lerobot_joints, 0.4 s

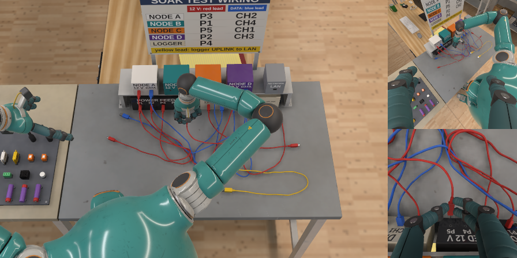R joints 60 98 -51 115 96 -77 -35, 396 -400 944, 6 2 -100, 34 94 4, 5, tips 0 -14 145, 12 9 146, -12 8 147. L joints 130 59 -37 96 -54 96 -71, 295 29 1414, 19 -60 -78, -95 -30 0, 126, tips 0 75 145, 12 -74 147, -12 -74 147. Torso joints 467. Base. Camera -440 -32 2433, 45 -22 -86, -46 -89 -2
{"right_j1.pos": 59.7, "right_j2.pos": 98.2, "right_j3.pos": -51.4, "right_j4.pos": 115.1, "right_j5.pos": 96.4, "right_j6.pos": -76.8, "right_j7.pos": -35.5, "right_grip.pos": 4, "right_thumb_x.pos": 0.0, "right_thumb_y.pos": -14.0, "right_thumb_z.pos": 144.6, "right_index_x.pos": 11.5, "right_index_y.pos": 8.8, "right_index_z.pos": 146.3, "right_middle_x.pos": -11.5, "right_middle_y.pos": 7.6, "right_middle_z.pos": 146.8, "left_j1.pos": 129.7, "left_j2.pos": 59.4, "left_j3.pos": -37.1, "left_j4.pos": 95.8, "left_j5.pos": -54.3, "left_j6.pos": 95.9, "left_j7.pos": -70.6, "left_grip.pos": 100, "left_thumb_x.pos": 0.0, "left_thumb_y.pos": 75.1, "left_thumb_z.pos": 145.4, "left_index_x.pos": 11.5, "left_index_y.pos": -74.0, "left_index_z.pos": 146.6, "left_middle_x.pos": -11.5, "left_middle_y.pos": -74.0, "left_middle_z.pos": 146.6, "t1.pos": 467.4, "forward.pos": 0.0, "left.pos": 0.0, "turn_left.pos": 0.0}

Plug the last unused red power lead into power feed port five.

{"right_j1.pos": 61.7, "right_j2.pos": 91.0, "right_j3.pos": -55.4, "right_j4.pos": 105.6, "right_j5.pos": 92.6, "right_j6.pos": -76.2, "right_j7.pos": -39.0, "right_grip.pos": 0, "right_thumb_x.pos": 0.0, "right_thumb_y.pos": 3.2, "right_thumb_z.pos": 136.4, "right_index_x.pos": 11.5, "right_index_y.pos": -4.4, "right_index_z.pos": 140.2, "right_middle_x.pos": -11.5, "right_middle_y.pos": -8.4, "right_middle_z.pos": 138.8, "left_j1.pos": 130.2, "left_j2.pos": 59.4, "left_j3.pos": -37.0, "left_j4.pos": 95.7, "left_j5.pos": -54.2, "left_j6.pos": 96.1, "left_j7.pos": -70.5, "left_grip.pos": 100, "left_thumb_x.pos": 0.0, "left_thumb_y.pos": 75.1, "left_thumb_z.pos": 145.4, "left_index_x.pos": 11.5, "left_index_y.pos": -74.0, "left_index_z.pos": 146.6, "left_middle_x.pos": -11.5, "left_middle_y.pos": -74.0, "left_middle_z.pos": 146.6, "t1.pos": 466.1, "forward.pos": 0.1, "left.pos": 0.0, "turn_left.pos": 0.0}
